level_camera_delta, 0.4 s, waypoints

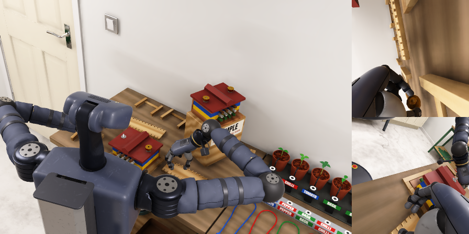R 85 1060 1066, 0 100 0, -100 0 8, 36, tips 15 21 124, 24 72 125, 6 72 125, -10 40 66, -22 39 60. L -280 1126 1391, -35 58 74, -91 0 -42, 12, tips 16 -28 124, 15 -66 125, 6 -44 66, -10 -42 59, -21 -40 53. Base. Camera 1153, 4 61 79, 100 -7 0

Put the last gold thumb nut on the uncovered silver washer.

R500500500500500500501t500500500i500500500m500500501r500500500l500501500 L501509501500500500488t500497499i500504499m500500500r500500501l500500500 B500500500
